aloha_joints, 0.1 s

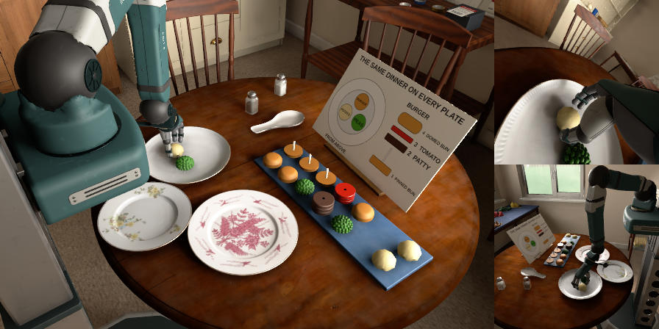R joints -45 69 119 -45 0, 356 316 35, 0 0 -100, 71 71 1, 56, tips 15 11 125, 24 81 126, 6 82 125. Torso joints 778. Base. Camera -37 -616 817, 44 62 -65, 82 -58 0
[-0.784, 1.204, 2.079, -0.794, 0.000, 0.58, 0.015, 0.011, 0.125, 0.024, 0.081, 0.126, 0.006, 0.082, 0.125, 0.778, 0.000, 0.000, 0.000]

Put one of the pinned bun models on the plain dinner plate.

[-0.768, 1.147, 2.124, -0.781, -0.002, 0.60, 0.015, 0.010, 0.125, 0.024, 0.083, 0.125, 0.006, 0.083, 0.125, 0.778, 0.000, 0.000, 0.000]
